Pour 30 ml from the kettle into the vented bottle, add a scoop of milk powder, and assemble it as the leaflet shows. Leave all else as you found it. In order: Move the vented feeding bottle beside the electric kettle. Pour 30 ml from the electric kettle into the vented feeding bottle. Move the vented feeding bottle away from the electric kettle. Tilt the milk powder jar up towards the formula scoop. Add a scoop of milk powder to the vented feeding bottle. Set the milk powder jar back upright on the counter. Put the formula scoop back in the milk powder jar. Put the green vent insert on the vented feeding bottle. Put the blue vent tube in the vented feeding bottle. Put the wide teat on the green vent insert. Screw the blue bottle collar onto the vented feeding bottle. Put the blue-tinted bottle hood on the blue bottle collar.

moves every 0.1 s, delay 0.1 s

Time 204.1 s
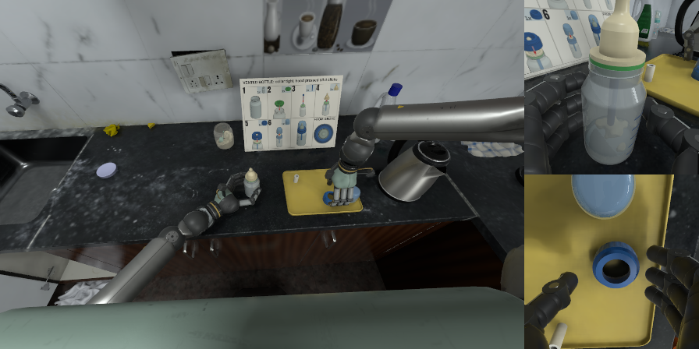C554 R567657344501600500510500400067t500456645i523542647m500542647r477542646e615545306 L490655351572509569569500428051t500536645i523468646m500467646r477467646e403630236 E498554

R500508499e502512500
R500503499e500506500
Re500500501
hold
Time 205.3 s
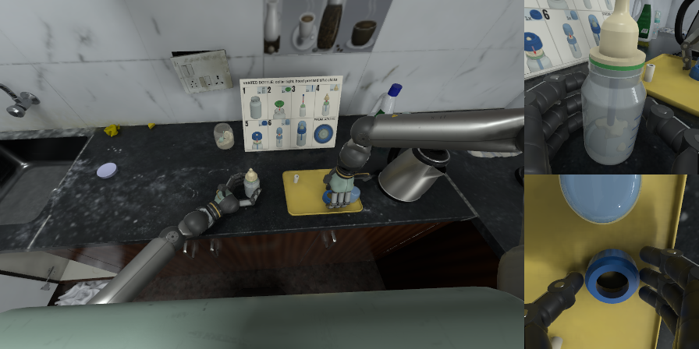C554 R567662344501600500510500400054t500463645i523535647m500535647r477534646e615551306 L490656351572509569569500428051t500536645i523468646m500467646r477467646e403630236 E498554

Rt500500499i500495500m500499500r500495500
Rt500499500i500495500r500495500
Ri500495500r500495500
Ri500495500r500495500
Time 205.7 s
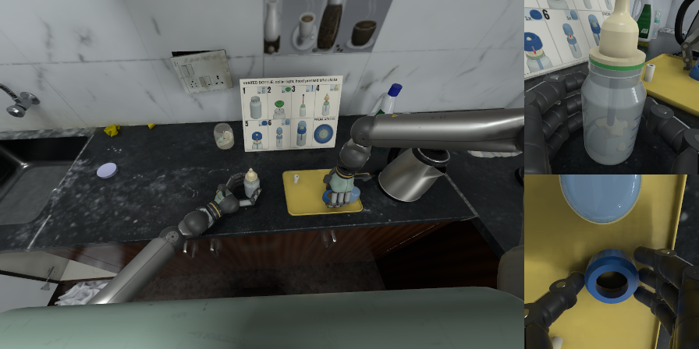C554 R567662344501600500510500400052t500464645i523528647m500534647r477528646e615551306 L490656351572509569569500428051t500536645i523468646m500467646r477467646e403630236 E498554

Ri500495500r500495500
Ri500495500r500500501
Ri500495500r500501500
Ri500495500
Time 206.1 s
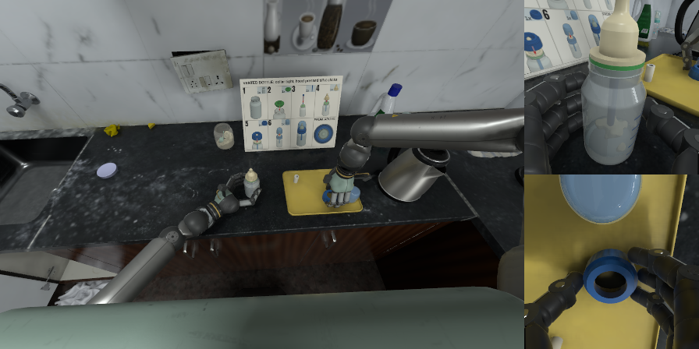C554 R567662345501600500510500400053t500463645i523523647m500533647r477526647e615551306 L490656351572509569569500428051t500536645i523468646m500467646r477467646e403630236 E498554

Ri500495500
Rt500510498i500496499m500495499r500494499
Rt500521495i500491497m500489498r500489497
Rt500529491i500487495m500486497r500485496
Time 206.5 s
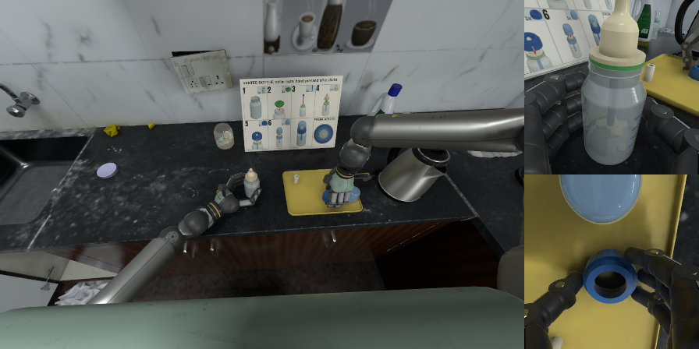C554 R567662345501600500510500400052t500463645i523521647m500533647r477526647e615551306 L490656351572509569569500428051t500536645i523468646m500467646r477467646e403630236 E498554

Rm500486497
Rt500527492i500485495m500484497r500485496
hold
hold
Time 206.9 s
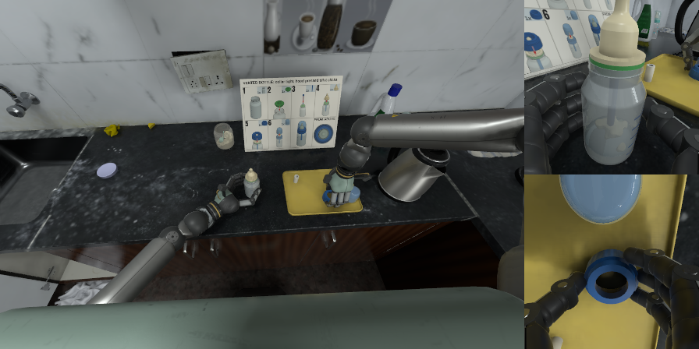C554 R567662345501600500510500400048t500466644i523520647m500532646r477524646e615551306 L490656351572509569569500428051t500536645i523468646m500467646r477467646e403630236 E498554

R499486499500499500500
R496474498500495500500
R488468496500484500500
R480468492500473500500
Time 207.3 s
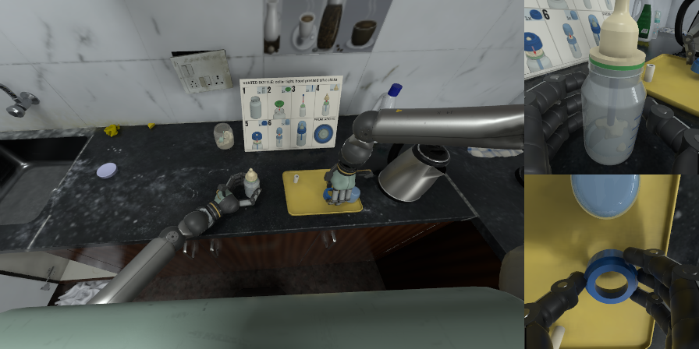C554 R566656344500600500513500401048t500466644i523520647m500532647r477524646e616548305 L490656351572509569569500428051t500536645i523468646m500467646r477467646e403630236 E498554

R474468492500465500500
R472470491499462500500
R472471491499462500500e485478508
R472471491500462500500e482477508
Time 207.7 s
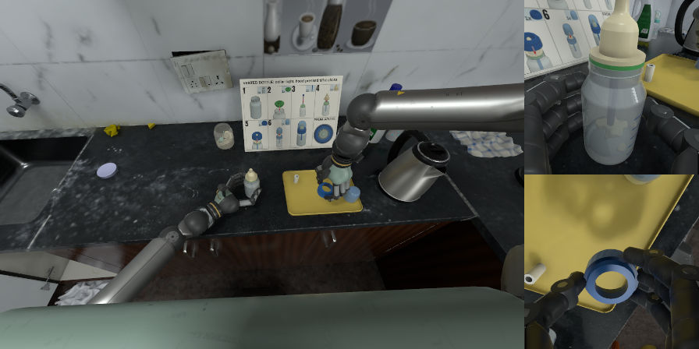C554 R554641341500600500564500423048t500466644i523520647m500532647r477524646e611537308 L490656351572509569569500428051t500536645i523468646m500467646r477467646e403630236 E498554

R472470491500461500500e482478507
R473471491500462500500e482479506
R472471491499462501500e481479505
R471472493499462501500
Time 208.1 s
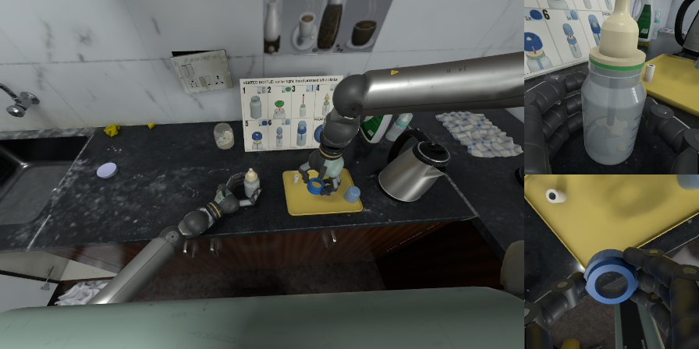C554 R542629337500600501596500472048t500466644i523520647m500532647r477524646e603527311 L490656351572509569569500428051t500536645i523468646m500467646r477467646e403630236 E498554

R468475496500461500500
R466479499500462500500
R465487504500462500500
R463494509500462501500
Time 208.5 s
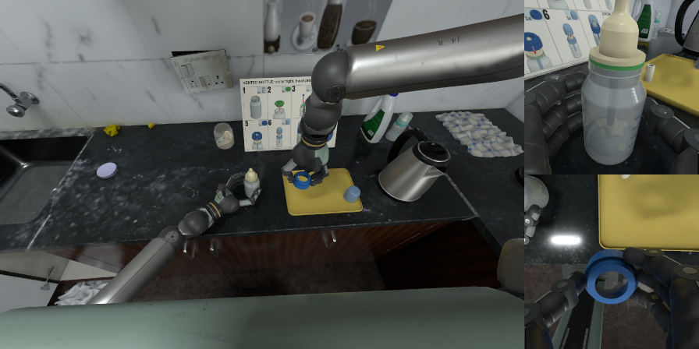C554 R528618336500600500595500531048t500466644i523520647m500532647r477524646e590520314 L490655351572509569569500428051t500536645i523468646m500467646r477467646e403630236 E498554

R463500513499462501500e460494511
R464504516500462500500e458495510
R464506517501461501500e458498508
R465506516500462501500
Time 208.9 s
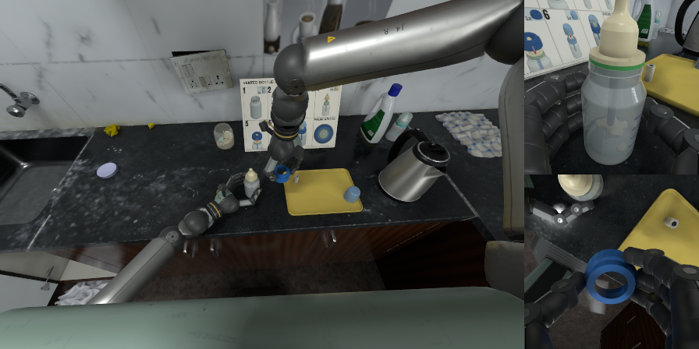C554 R514619342500600500568500573048t500466644i523520647m500532647r477524646e577518317 L490656351572509569569499428051t500536645i523468646m500467646r477467646e403630236 E498554

R470505514500467501500
R475505512501472501500
R476505510501474501500e461485493
R478504509500477500500e448467481
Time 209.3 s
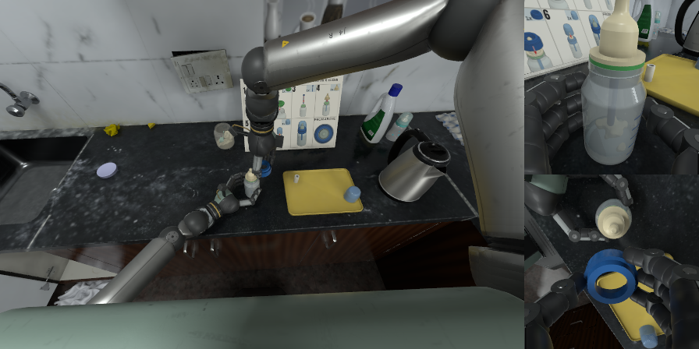C554 R500622349500600500523500597048t500466644i523520647m500532647r477524646e562518319 L490656351572509569569499428051t500536645i523468646m500467646r477467646e404630235 E498554

R482501509501480500500e448468476
R491499506501487500500e468483484
R499499501e491496495
hold
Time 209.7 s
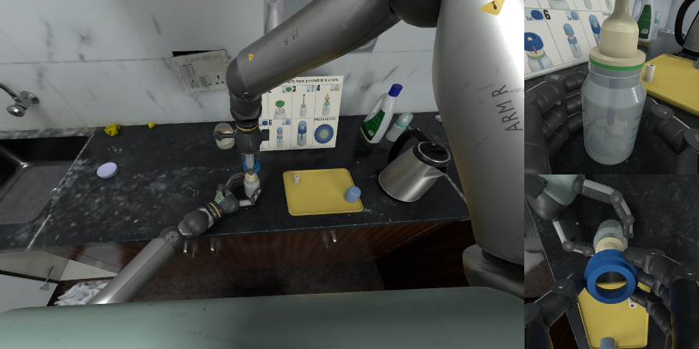C554 R492623353501600500494500600048t500466644i523520647m500532647r477524646e543507311 L490656351572509569569499428051t500536645i523468646m500467646r477467646e404630236 E498554

hold
hold
hold
hold
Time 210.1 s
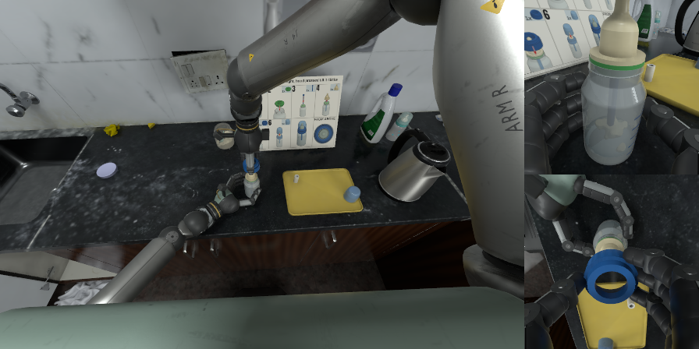C554 R492623353500600500494500600048t500466644i523520647m500532647r477524646e542506311 L490656351572509569569500428051t500536645i523468646m500467646r477467646e403630235 E498554

R502499498
hold
hold
hold
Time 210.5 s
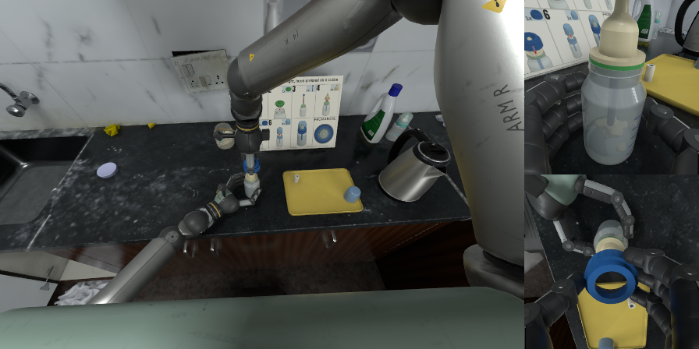C554 R492623352500600500494500600048t500466644i523520647m500532647r477524646e542506311 L490656351572509569569499428051t500536645i523468646m500467646r477467646e404630236 E498554

R499506498
R498512497
R499516498
R500518499
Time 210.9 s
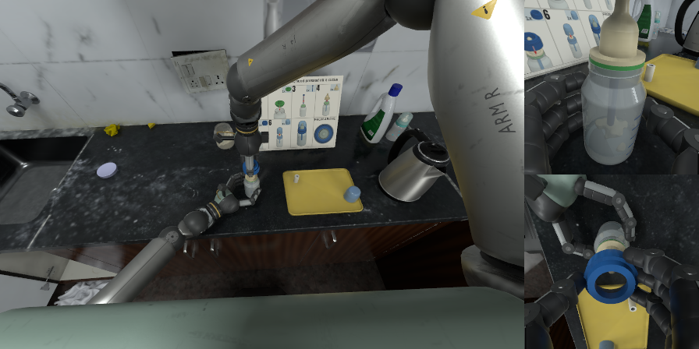C554 R491627352500600500494500600048t500466644i523520647m500532647r477524646e541509312 L490656351572509569569499428051t500536645i523468646m500467646r477467646e404630236 E498554

R501519499
R501518498
R501514498
R501509499
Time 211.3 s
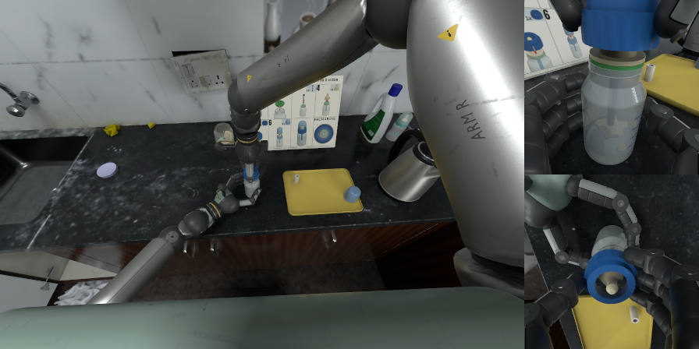C554 R491634352500600500494500600048t500466644i523520647m500532647r477524646e540513314 L490656351572509569569499428051t500536645i523468646m500467646r477467646e404630236 E498554

R501504499
hold
hold
hold
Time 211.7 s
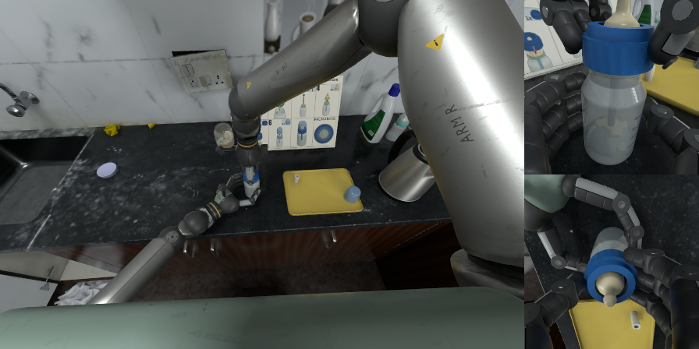C554 R491637352500600500494500600048t500466644i523520647m500532647r477524646e539515315 L490656350572509569569499428051t500536645i523468646m500467646r477467646e404630236 E498554

hold
hold
R502499500
hold
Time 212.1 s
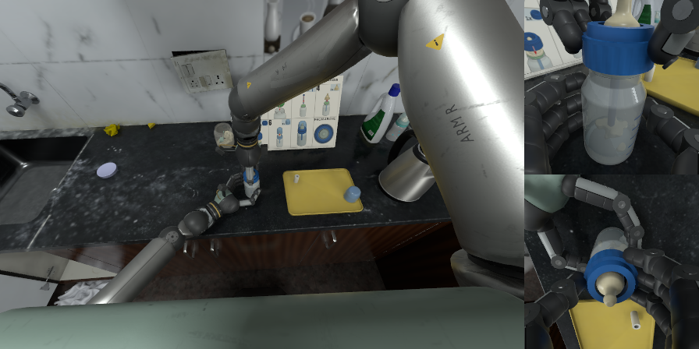C554 R491637352500600500494500600048t500466644i523520647m500532647r477524646e539515315 L490656351572509569569500428051t500536645i523468646m500467646r477467646e404630236 E498554

hold
hold
R501500499
R501502499
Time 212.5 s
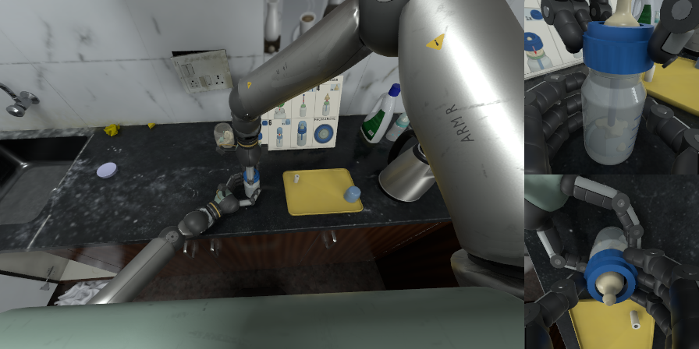C554 R491637352500600500494500600048t500466644i523520647m500532647r477524646e539515315 L490656351572509569569500428051t500536645i523468646m500467646r477467646e404630236 E498554

R501503499
R501504499
R501504499
R501503499
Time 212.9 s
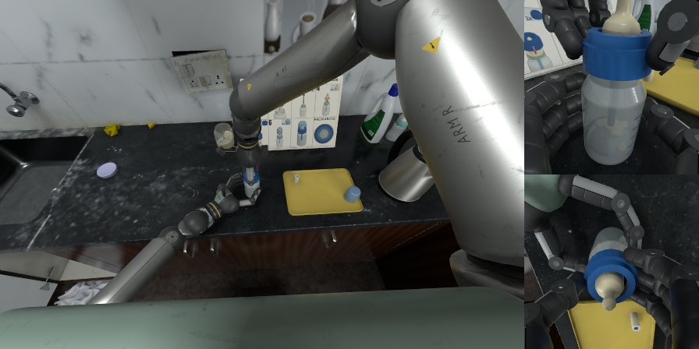C554 R491638352500600500494500600048t500466644i523520647m500532647r477524646e539516316 L490656351572509569569500428051t500536645i523468646m500467646r477467646e404630236 E498554

R501499499
hold
hold
R501499498
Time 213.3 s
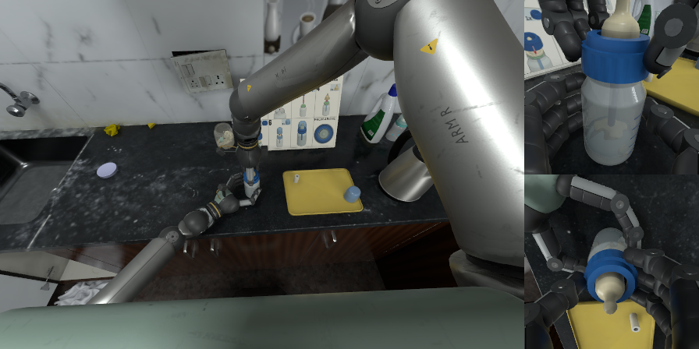C554 R491639352500600500494500600048t500466644i523520646m500532647r477524646e539516316 L490655351572509569569499428051t500536645i523468646m500467646r477467646e404630236 E498554

hold
hold
hold
hold
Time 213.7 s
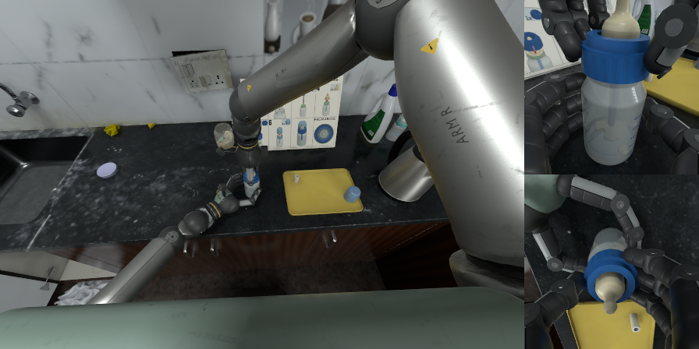C554 R491639352500600501494499600048t500466644i523520647m500532647r477524646e539516316 L490655351572509569569499428051t500536645i523468646m500467646r477467646e404630236 E498554

hold
hold
hold
hold
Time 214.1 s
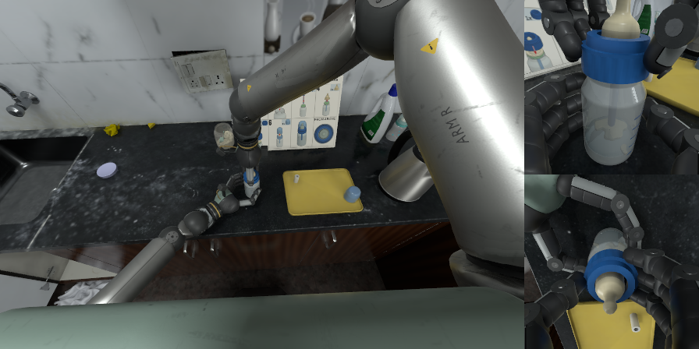C554 R491639352500600501494499600048t500466644i523520647m500532647r477524646e539516316 L490655350572509569569499428051t500536645i523468646m500467646r477467646e404630235 E498554

hold
hold
R502500499499513500500
R502501499499531500500
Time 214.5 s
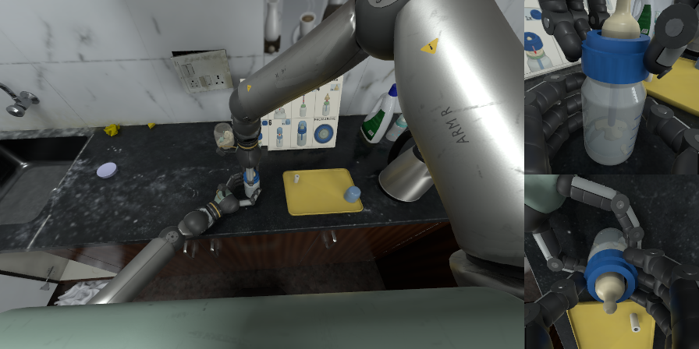C554 R491639352500600501494499600048t500466644i523520647m500532647r477524646e539516316 L490655350572509569569499428051t500536645i523468646m500467646r477467646e404630235 E498554

R502501500500541500500
R501502500500543500500
R501501499500544500500
R502501499499544500500
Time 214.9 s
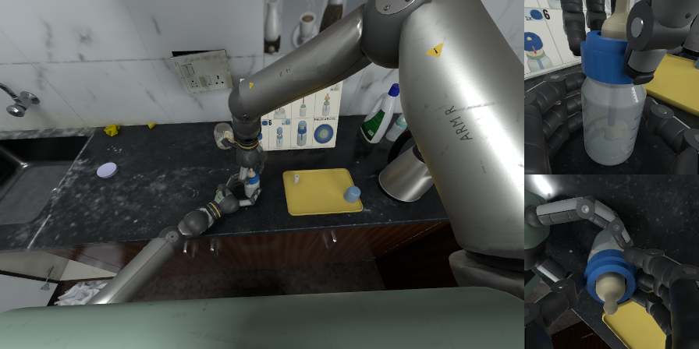C554 R491639353500600501547500588048t500466644i523520646m500532647r477524646e543520319 L490656351572509569569499428051t500536645i523468646m500467646r477467646e403630236 E498554

R502501500499544500500
R501501500500544500500
R501501499500544500500
R502500499500544500500
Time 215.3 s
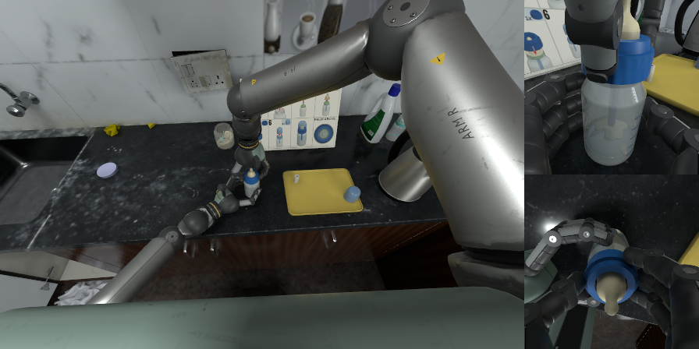C554 R492639353500600500592500540048t500466644i523520646m500532647r477524646e547526321 L490656351572509569569500428051t500536645i523468646m500467646r477467646e403630236 E498554

R502500500500544500500
R501501500500544500500
R501501499500543500500
R501501499501544501500
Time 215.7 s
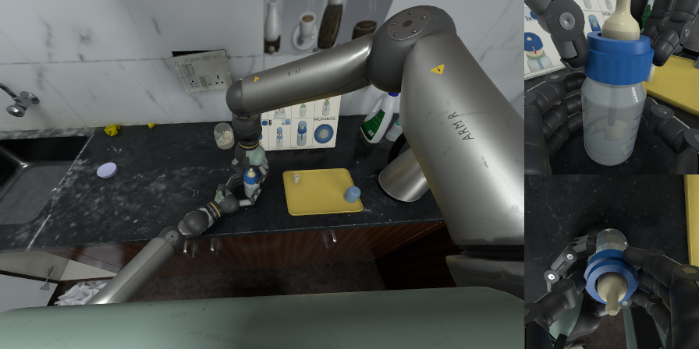C554 R492639353501600500594499467048t500466644i523520646m500532647r477524646e551533324 L490656351572509569569500428051t500536645i523468646m500467646r477467646e403630236 E498554

R502500500501544500500
R502500500500544500500
R501501499501544500500
R501501499501543500500
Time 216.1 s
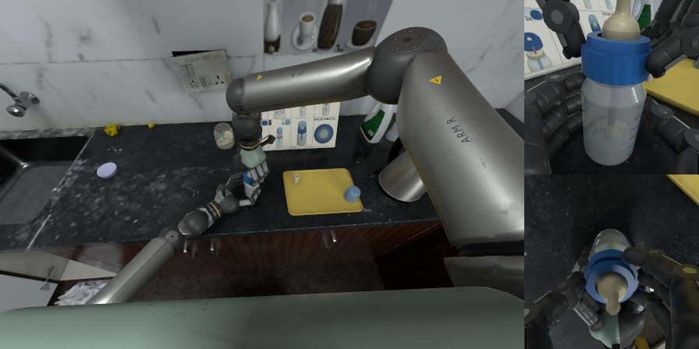C554 R492639352501600499561499421048t500466644i523520646m500532647r477524646e553538325 L490656351572509569569500428051t500535645i523468646m500467646r477467646e403630236 E498554

R502501499501543500500
R502500499501544500500
R501500499501543500500
R501501499501543500500
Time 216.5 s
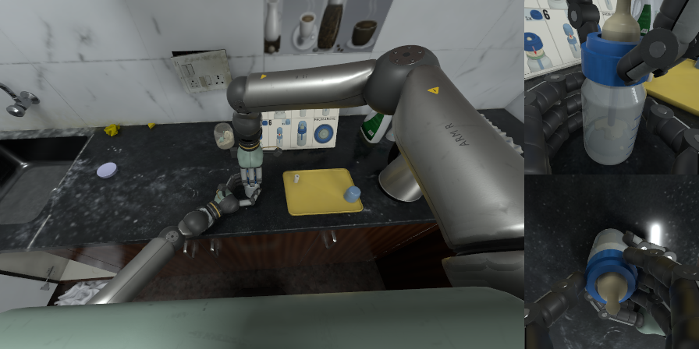C554 R493639352500600499498499400048t500466644i523520647m500532647r477524646e556543326 L490656351572509569569500428051t500536645i523468646m500467646r477467646e404630236 E498554

R501501499501544500500
R501501499500544500500
R501500499500544499500
R501500499501543499500
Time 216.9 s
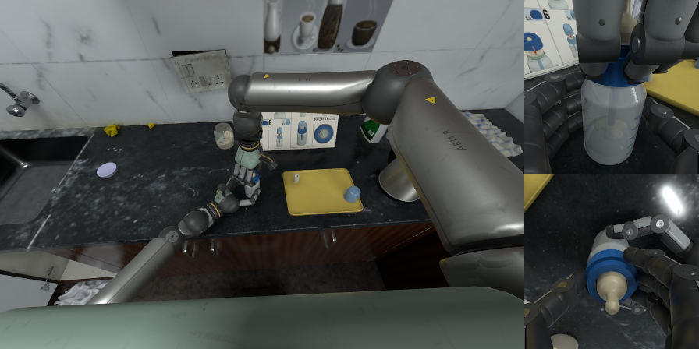C554 R492639352500600499437499422048t500466644i523520646m500532647r477524646e557549326 L490656351572509569569500428051t500536645i523468646m500467646r477467646e404630236 E498554

R501501499501543499500
R501501499501544499500
R500501499500544499500t500526493i500485494m500484496r500484495
R500501499500543500500 Li500514497m500516496
